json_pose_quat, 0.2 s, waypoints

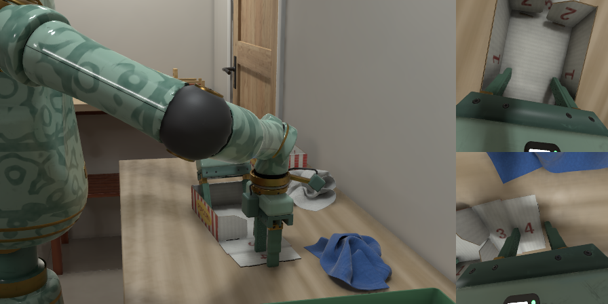R 455 -200 13, -1 3 -100, 6 -100 -3, 51. L 443 16 17, 3 -42 -91, -100 -6 0, 80. Base. Camera 144 -1097 443, 25 94 -25, 97 -25 1
{"right": {"position": [0.455, -0.200, 0.013], "rotation": [0.017, -0.999, -0.028, 0.003], "gripper": 0.051}, "left": {"position": [0.443, 0.016, 0.017], "rotation": [0.149, 0.711, -0.669, 0.159], "gripper": 0.080}, "base": [0.000, 0.000, 0.000]}

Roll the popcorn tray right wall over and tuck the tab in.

{"right": {"position": [0.455, -0.191, 0.011], "rotation": [0.024, -0.999, -0.031, 0.006]}, "left": {"position": [0.442, 0.015, 0.007], "rotation": [0.147, 0.711, -0.670, 0.157]}}
